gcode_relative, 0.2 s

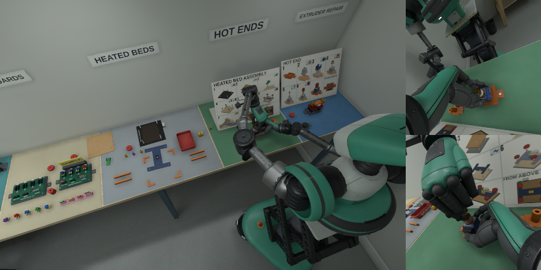R 495 98 33, 0 86 -52, 100 0 1, 21, tips 17 22 124, 17 71 125, 6 45 63, -10 43 56, -22 42 51. L 501 102 83, 0 -1 -100, 94 34 0, 3, tips 16 -34 125, 16 -58 126, 7 -45 63, -10 -41 56, -22 -41 51. Base. Camera -86 590 1061, 54 -15 -83, -31 -95 -3

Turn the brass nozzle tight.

T1 G91 G1 X0.0 Y0.0 Z0.0 A0.0 B0.0 C0.0 S5.8
T2 G91 G1 X0.0 Y0.0 Z0.0 A0.0 B0.0 C0.0 S3.2
T2 M100 (thumb) 0.3 1.0 0.3
T2 M100 (index) 0.0 -1.2 1.1
